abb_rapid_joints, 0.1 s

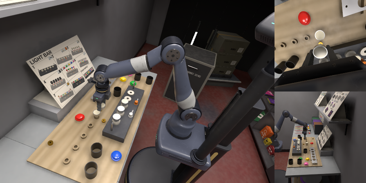R joints -12 37 80 0 63 12, 532 101 139, 0 0 -100, 0 -100 0, 44. Torso joints 538. Base. Camera 266 674 795, 11 -77 -63, -95 -28 17
MoveAbsJ [-12.0,37.1,79.8,0.0,63.1,11.9], vmax, fine, tool0;
g_MoveTo 43.6;
Set_torso [538.0];
Set_base [0.0,0.0,0.0];

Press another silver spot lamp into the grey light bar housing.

MoveAbsJ [-6.8,32.2,86.0,-0.2,62.0,6.8], vmax, fine, tool0;
g_MoveTo 29.6;
Set_base [0.0,0.1,0.0];
